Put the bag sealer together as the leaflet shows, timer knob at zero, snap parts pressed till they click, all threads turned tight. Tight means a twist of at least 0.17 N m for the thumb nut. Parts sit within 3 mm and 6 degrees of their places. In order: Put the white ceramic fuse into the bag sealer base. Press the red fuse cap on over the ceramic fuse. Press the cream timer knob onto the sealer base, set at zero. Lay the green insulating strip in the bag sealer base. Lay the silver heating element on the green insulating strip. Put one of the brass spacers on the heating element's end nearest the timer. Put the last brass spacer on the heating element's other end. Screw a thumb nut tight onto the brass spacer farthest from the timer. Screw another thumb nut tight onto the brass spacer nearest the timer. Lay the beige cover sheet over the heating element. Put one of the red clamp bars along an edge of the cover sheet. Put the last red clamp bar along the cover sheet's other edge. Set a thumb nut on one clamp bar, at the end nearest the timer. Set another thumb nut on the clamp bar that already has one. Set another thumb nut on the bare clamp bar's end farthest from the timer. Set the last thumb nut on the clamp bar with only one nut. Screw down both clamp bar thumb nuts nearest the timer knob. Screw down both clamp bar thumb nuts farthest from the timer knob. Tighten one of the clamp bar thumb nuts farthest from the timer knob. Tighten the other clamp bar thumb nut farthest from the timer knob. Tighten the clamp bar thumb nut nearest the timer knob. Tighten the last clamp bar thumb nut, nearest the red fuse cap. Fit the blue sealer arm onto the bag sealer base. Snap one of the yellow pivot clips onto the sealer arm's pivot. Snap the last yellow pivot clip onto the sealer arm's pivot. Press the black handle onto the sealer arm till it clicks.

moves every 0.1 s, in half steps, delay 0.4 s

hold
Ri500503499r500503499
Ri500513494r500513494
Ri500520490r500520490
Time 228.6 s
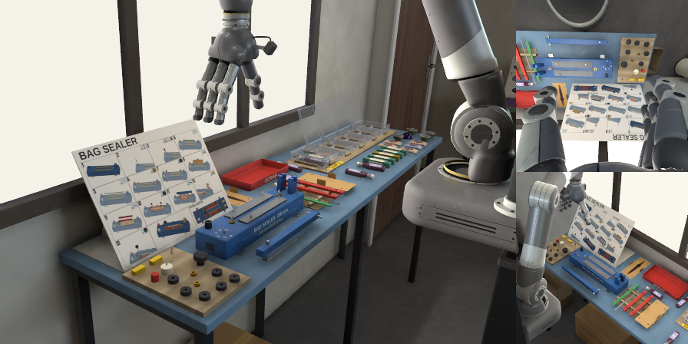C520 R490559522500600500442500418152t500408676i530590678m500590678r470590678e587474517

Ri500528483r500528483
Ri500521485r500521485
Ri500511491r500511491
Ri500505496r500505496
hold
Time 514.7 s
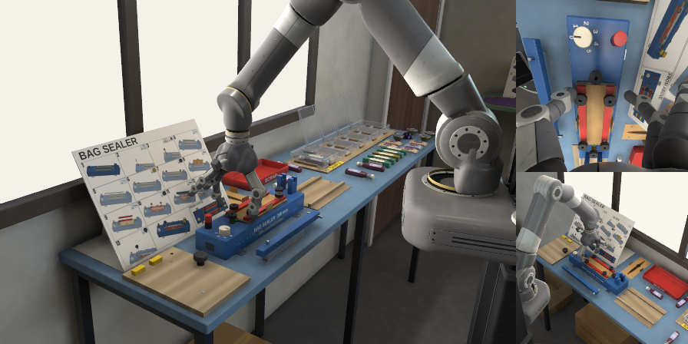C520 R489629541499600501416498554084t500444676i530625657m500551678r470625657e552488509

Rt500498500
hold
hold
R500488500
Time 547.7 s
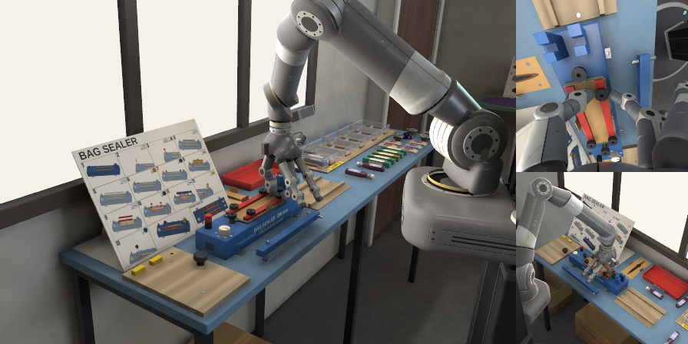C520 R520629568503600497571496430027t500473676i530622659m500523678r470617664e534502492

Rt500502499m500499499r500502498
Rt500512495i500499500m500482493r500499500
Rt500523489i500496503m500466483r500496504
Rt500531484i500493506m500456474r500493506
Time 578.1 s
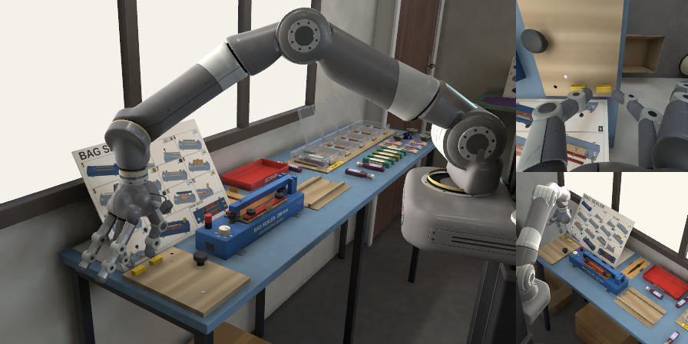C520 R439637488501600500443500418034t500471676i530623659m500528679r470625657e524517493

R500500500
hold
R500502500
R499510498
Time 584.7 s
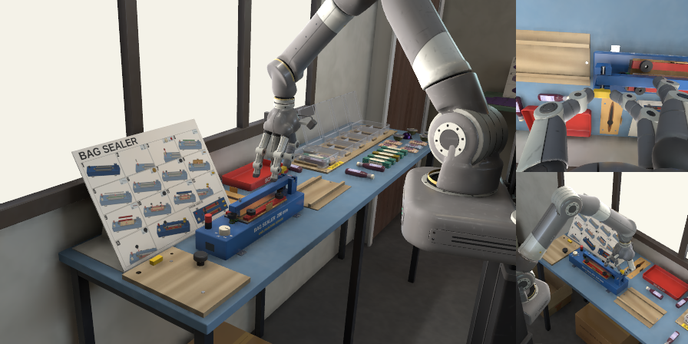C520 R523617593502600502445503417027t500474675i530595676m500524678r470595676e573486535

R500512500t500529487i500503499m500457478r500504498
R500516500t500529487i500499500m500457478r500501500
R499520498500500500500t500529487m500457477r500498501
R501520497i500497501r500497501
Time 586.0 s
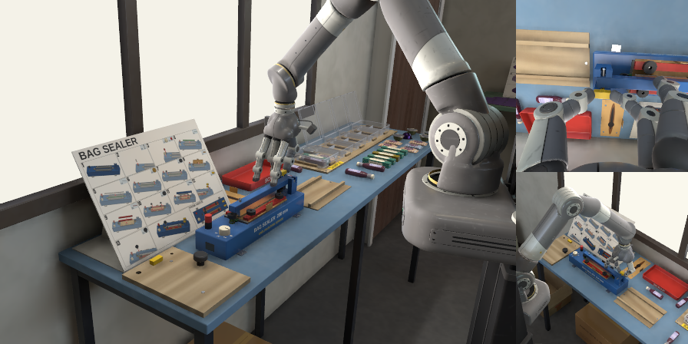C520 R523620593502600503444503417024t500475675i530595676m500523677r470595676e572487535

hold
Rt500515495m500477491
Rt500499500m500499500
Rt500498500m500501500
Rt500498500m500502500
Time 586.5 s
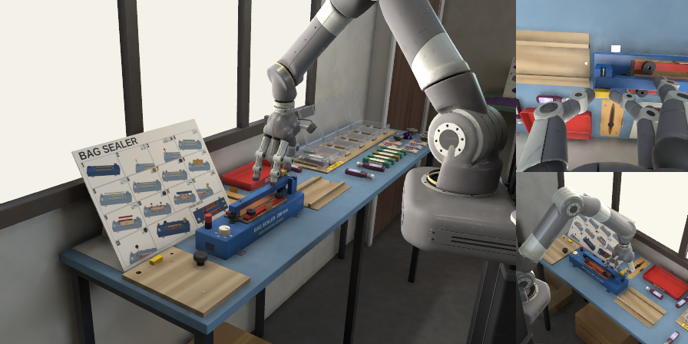C520 R522620593502600503444503417024t500475675i530595676m500523677r470595676e572487535

R500498500t500498499m500503499
Rt500498500
Ri500502499m500502500r500502499
Rt500498501i500514493m500502501r500514493
R500492500t500498501i500520489m500502501r500520489
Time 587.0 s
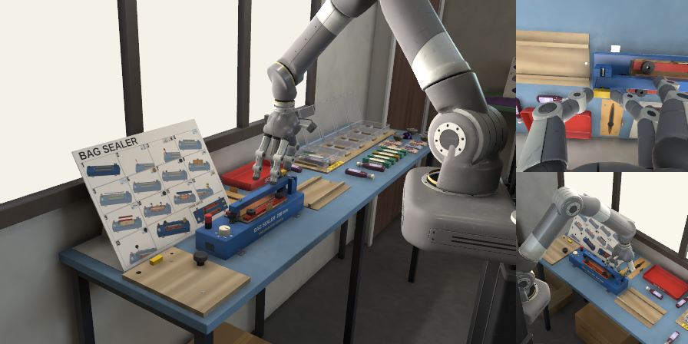C520 R523619593502600503445503417029t500473675i530595676m500525678r470595676e572487535

R500478500t500498501i500519488r500519488
R490464488t500498500i500515489r500515489
R473460465i500510492m500501500r500511492
R452474438t500499500i500507494r500507494
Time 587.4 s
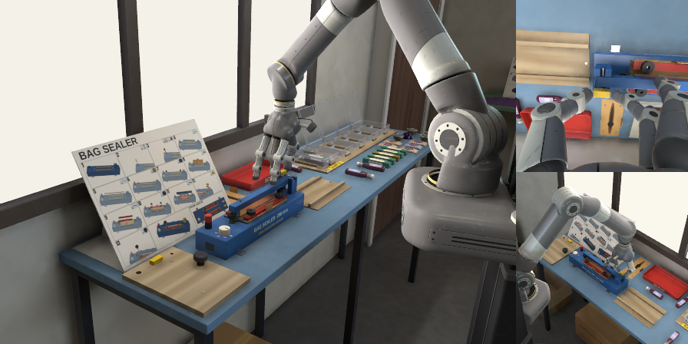C520 R523619593502600502445503417034t500471675i530603672m500528678r470603672e573487535

R433496420r500504497
R425514408
R423520404498500501500
R424518406
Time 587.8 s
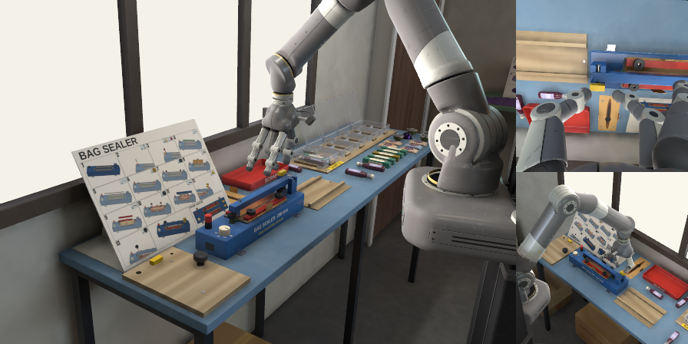C520 R520612590501600502444503417036t500469676i530621660m500529678r470621660e574484531

R424518406
R421518405498498501500
R423518404
R424518406
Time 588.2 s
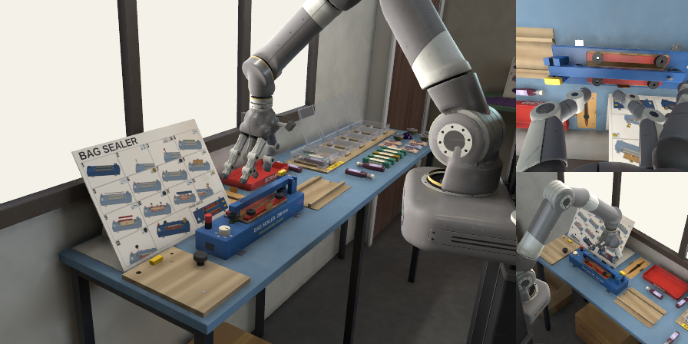C520 R504614570501600502444503417037t500469676i530624657m500529678r470625657e567484524

R424516406
R424516406
R424518406
R423518404497498502500
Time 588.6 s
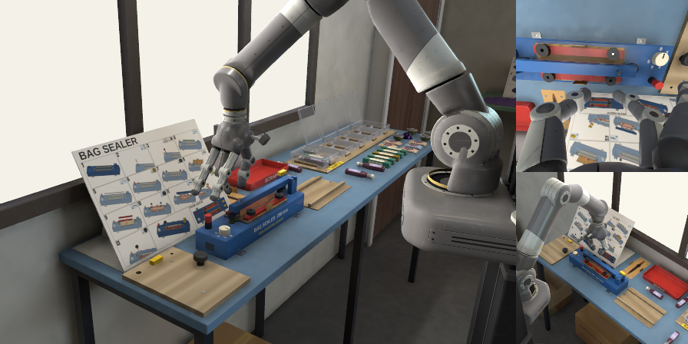C520 R485618547501600501445502417037t500469676i530624657m500529678r470625657e555488517

R423518404
R424518406499500503500
R424518406
R434528419
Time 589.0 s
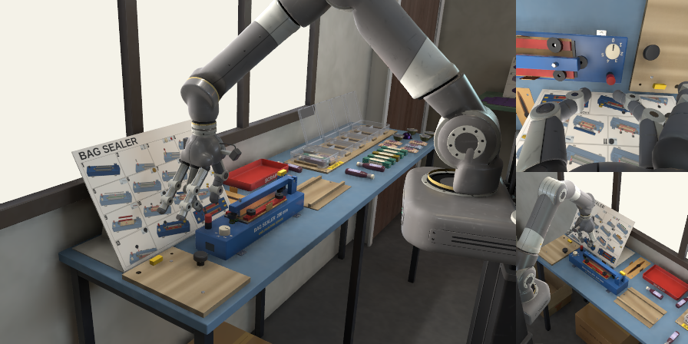C520 R470622528502600501445502417037t500469676i530624657m500529678r470625657e546493511

R452546443
R472552468
R491542489
R500526500
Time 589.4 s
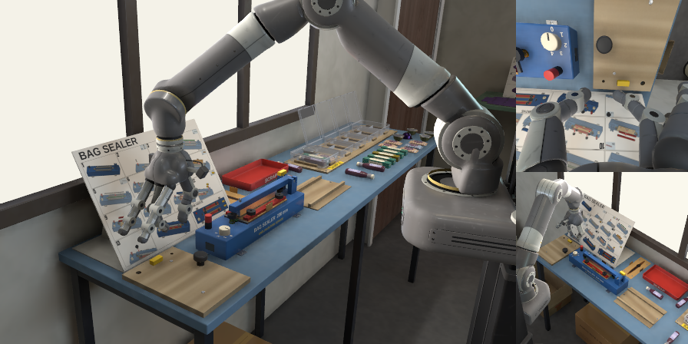C520 R453626507501600500445501417037t500469676i530624657m500529678r470625657e535503503

R501512502
R501506502
hold
hold
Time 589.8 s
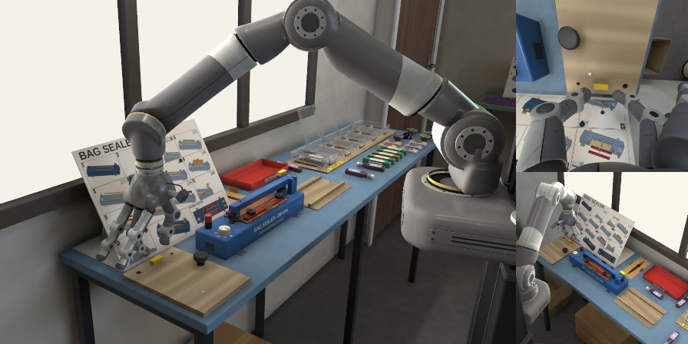C520 R446636498501600501445501416038t500469676i530624657m500529678r470625657e528512499

hold
hold
R500510500
R500520500
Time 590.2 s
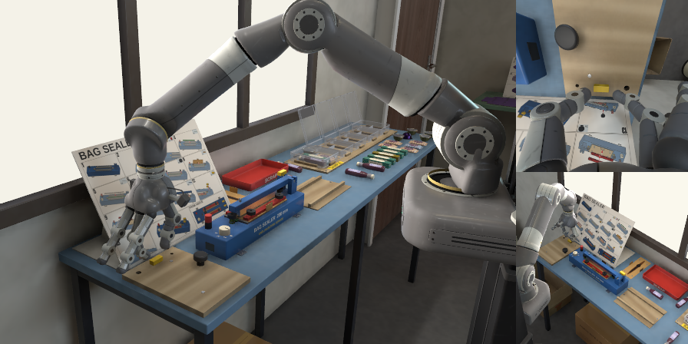C520 R446637499500600500445500416038t500469676i530624657m500529678r470625657e527513499

R500526500
R500522500t500504500m500496500
R500514500m500495500
Rt500505500m500495500
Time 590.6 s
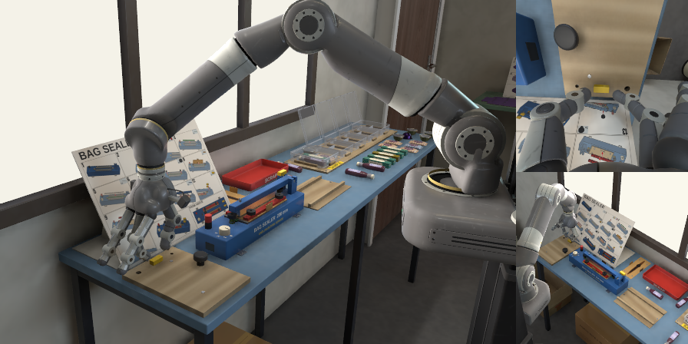C520 R446640499500600500445500416038t500469676i530624657m500529678r470625657e527514499

Rt500502499i500500501m500496499
Rt500508498i500495504m500487496r500497503
Rt500514495i500493506m500478491r500493506
Rt500517494i500492506m500476490r500491508
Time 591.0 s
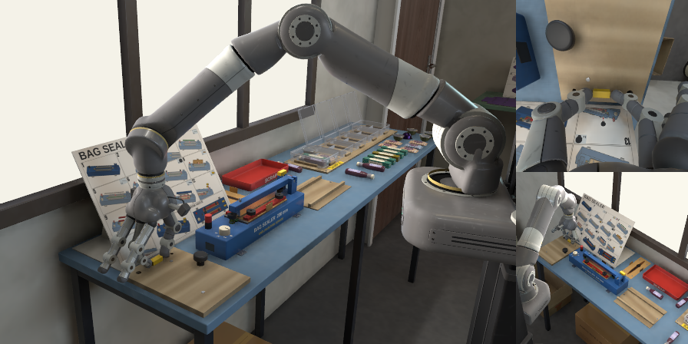C520 R446643499500600500445500416031t500471676i530624657m500526678r470625657e526516499

Rt500517494i500492506m500477491r500492506
Ri500492506r500492506
R500498500i500492505r500493505
R500486500i500492505
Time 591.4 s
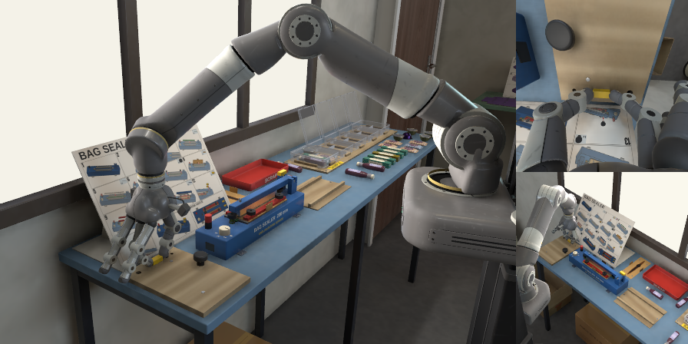C520 R446643499500600500445500416026t500473675i530618662m500522677r470619662e526516499

R500472500i500492505
R501458502i500492505r500501499
R503448501i500492505
R503450501t500517494i500492504
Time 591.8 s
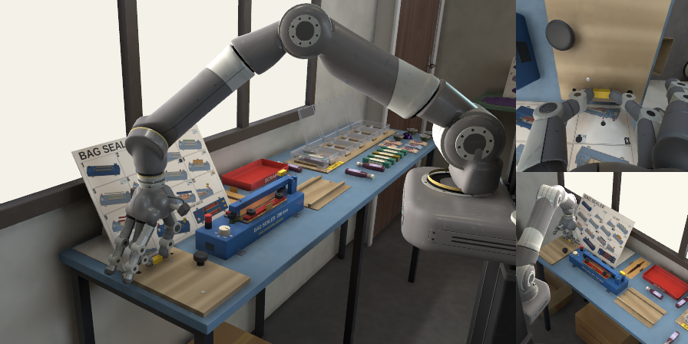C520 R446642499500600500445500416025t500474675i530609668m500522677r470607671e526516499

R504462502
R502482503
hold
R500500500i500498501
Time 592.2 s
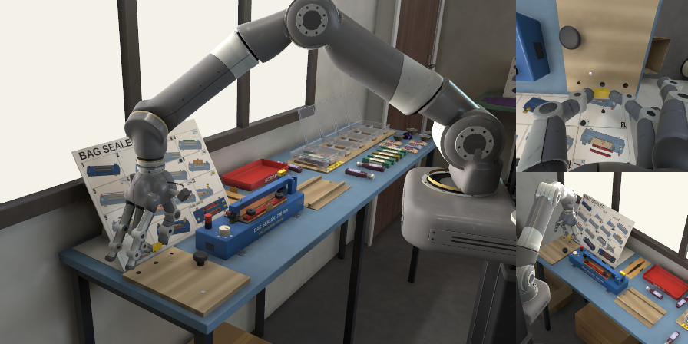C520 R446633499500600500445500416025t500474675i530600674m500522677r470603673e529511499

hold
R500496500
R500484500
R504468507
R528458530
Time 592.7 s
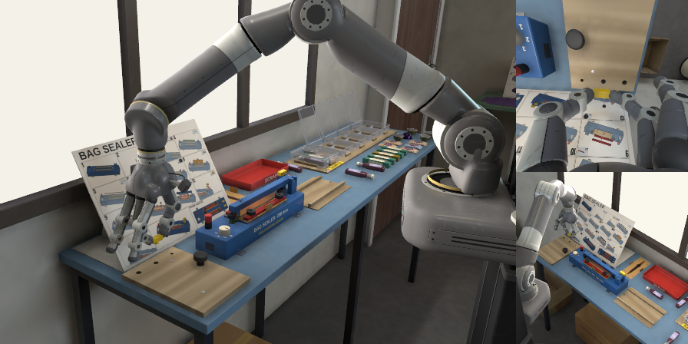C520 R447629499500600500445500416025t500474675i530595676m500522677r470603674e531508499

R554456556
R574468579
R583482590
R588490594501500497500
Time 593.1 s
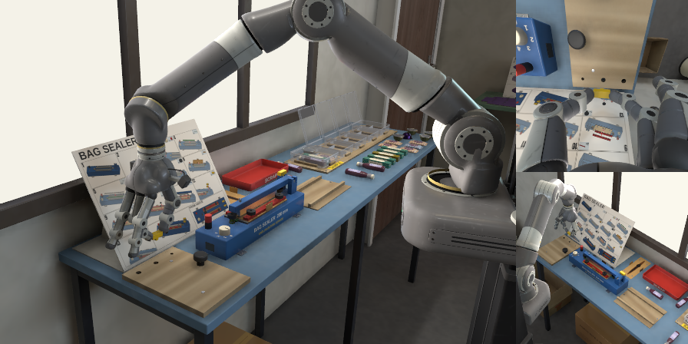C520 R447626500500600500445500416025t500474675i530595676m500522677r470603674e532506499

R588490594
R588492594
R587492592
R587490592
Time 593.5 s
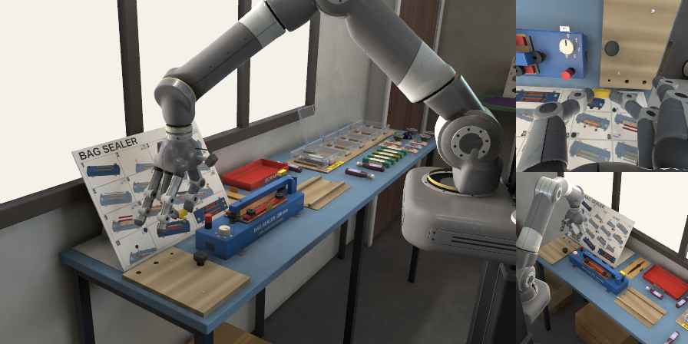C520 R464618518500600500445500416025t500474675i530594676m500522677r470603674e547492508

R588490594e545476519
R588490594e542480518
R587490592503502498500e543484523
R588492591
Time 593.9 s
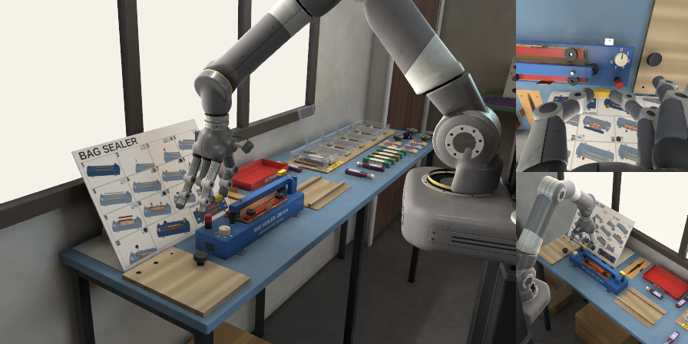C520 R481617536500600501445500416025t500474675i530594676m500522677r470603674e556487514

R587492592501500497500
R587490592
R585490593
R583494587
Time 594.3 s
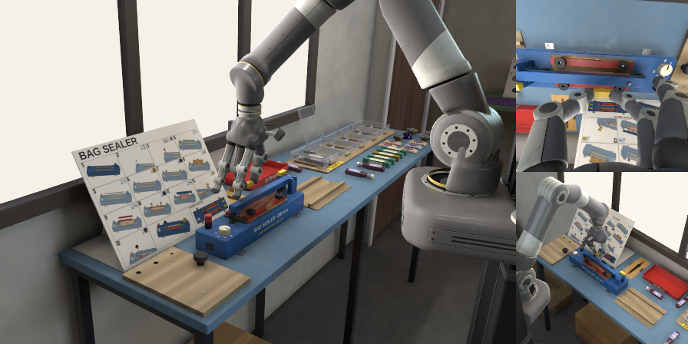C520 R503614559500600502445502417025t500474675i530594676m500522677r470603674e569481520

R571502575502500499500
R543516546
R515526516
R501520502
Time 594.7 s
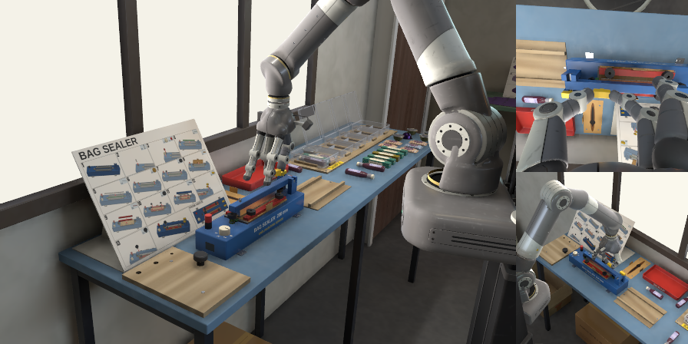C520 R522612580501600501445502416025t500474675i530594676m500522677r470603674e577480527

R499508498
hold
Rm500478493
hold
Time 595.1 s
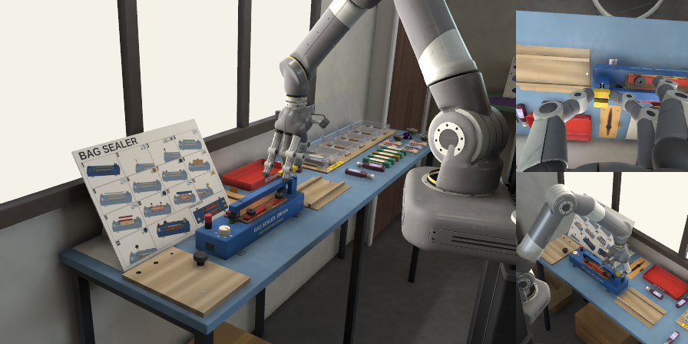C520 R530615588501600502445502416025t500474675i530594676m500522677r470603674e578482530

hold
R500504500t500514495m500480493
R502508499t500512496m500483494
R502512499t500511496m500485495
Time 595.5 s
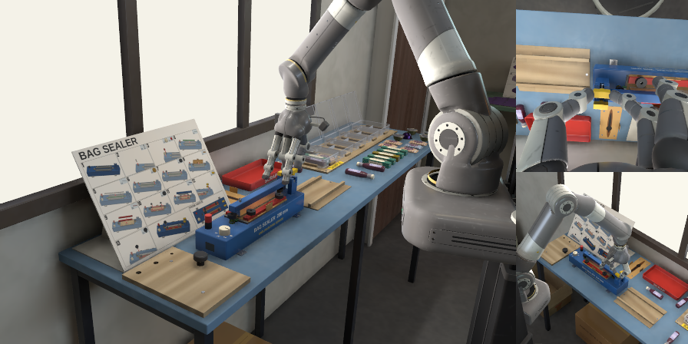C520 R530616588502600502445503416025t500474675i530594676m500523677r470603674e578482531

R502512499t500510497m500487496
R500510500t500509497m500488496
R500508500t500512496i500502499m500483494r500506496
R500510500t500521491i500505498m500469486r500508495
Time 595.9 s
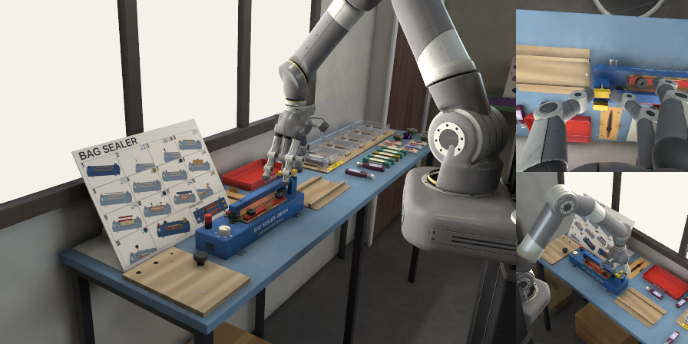C520 R530617588502600502445503416026t500474675i530594676m500523678r470603674e577482531

R500512500t500529487i500504498m500458478r500507495
R500516500t500529486i500501500r500505497
R502520499t500529487i500498501r500501499
R501520497i500497501r500497502
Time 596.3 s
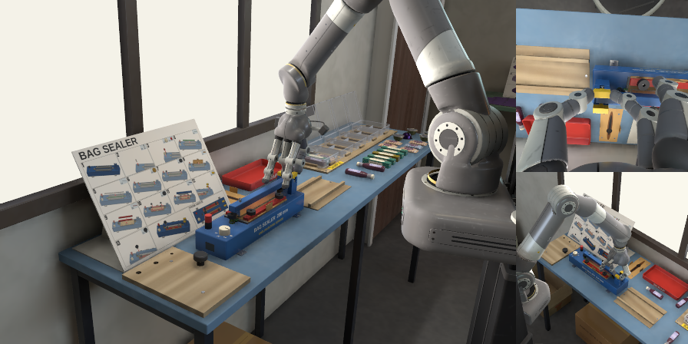C520 R530619588502600502445503416026t500474675i530595676m500523678r470603674e577483532

R501520497t500528488m500457477r500497502
Rr500497502
hold
hold
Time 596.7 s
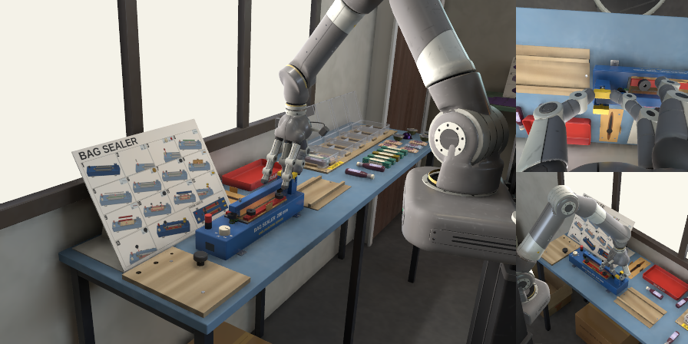C520 R530620588501600503445503416024t500475674i530597676m500523677r470609670e576483532

R501510497
R501502497
R499498498
R499494498
R501492497
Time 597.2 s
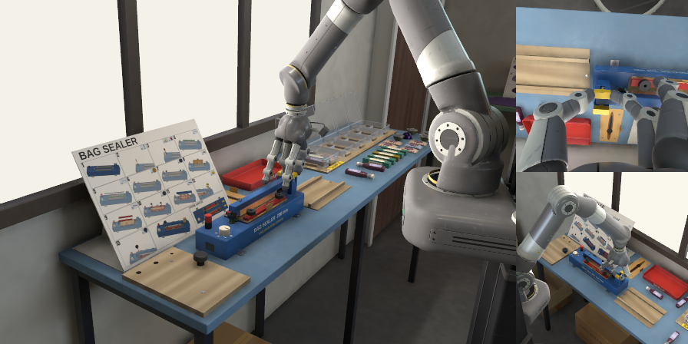C520 R530620588501600503445503416024t500475674i530595676m500523677r470606672e576483532

hold
hold
Rt500515495m500477491
R500496500t500499500m500499500
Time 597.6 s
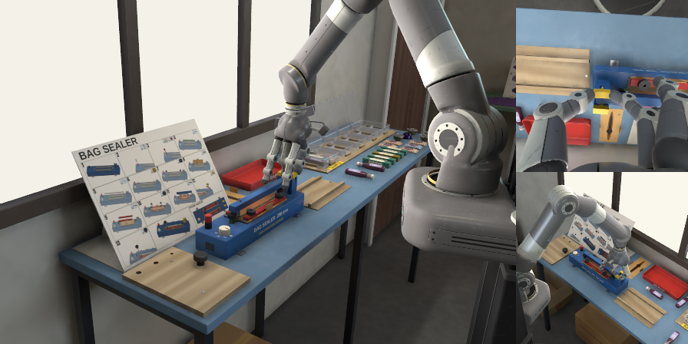C520 R530620588502600502445503416024t500475675i530595676m500523677r470605672e576483532

Rt500498500m500501500
Rt500497500m500502500
Rm500502499
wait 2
Rt500499500i500513493m500502500r500509494
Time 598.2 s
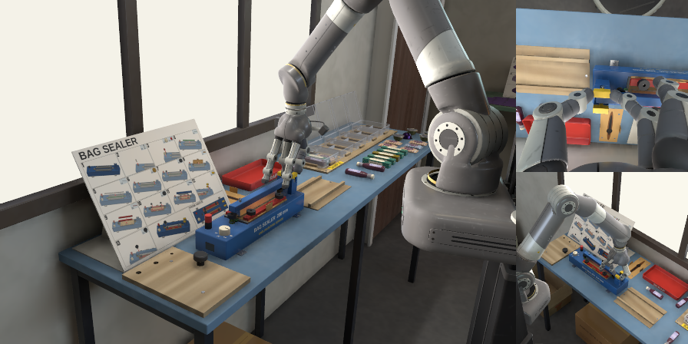C520 R530619588502600502445503416028t500473675i530595676m500525678r470605672e577483532

R501492497t500498501i500517491m500503501r500510493
R500476496i500517490r500509493
R490470473t500495501i500515489m500505501r500506496
R475480431i500513490r500506495
R462492399t500496500r500505496
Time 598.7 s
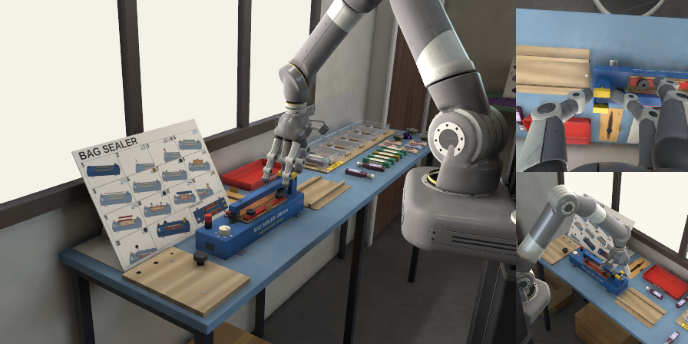C520 R530619588502600502445503416032t500471675i530598675m500527677r470607671e577483532

R457496383498500501500i500506496r500509492
R457496380
R457496380i500501499
R453498381498500501500
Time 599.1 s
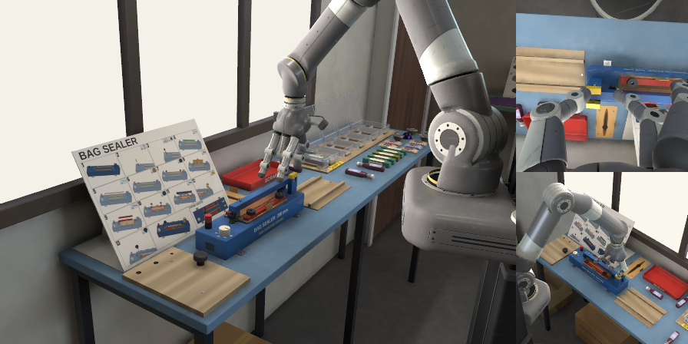C520 R528614581501600502445503416040t500468676i530619662m500531678r470616665e578479526

R448504384496500500500
R438512390
R427522399
R417530406497500502500
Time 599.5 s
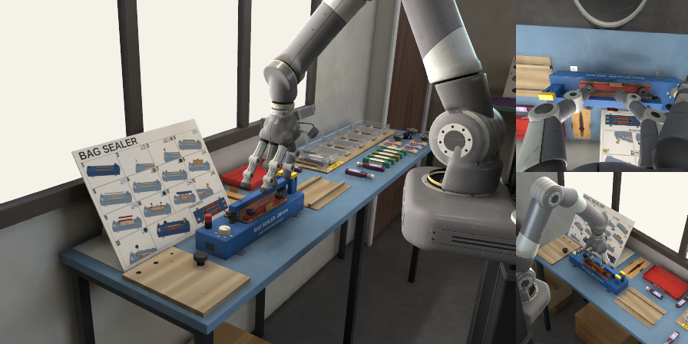C520 R517613551501600502445502416043t500465676i530624657m500532678r470624657e577475513

R413532411
R410534415
R412536416
R414538420498500504500
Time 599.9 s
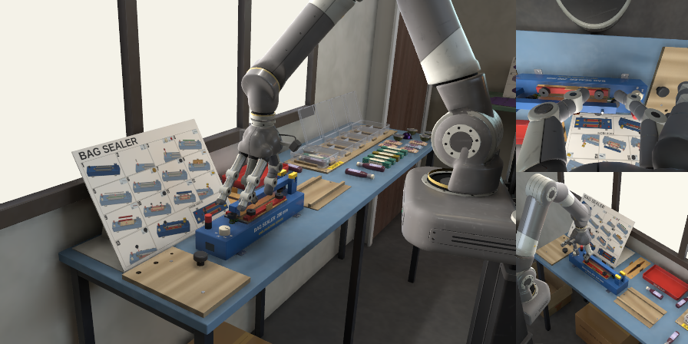C520 R505616530501600501445501417043t500465676i530624657m500532678r470625657e570477509

R420536425
R441536445
R471536473
R492528495
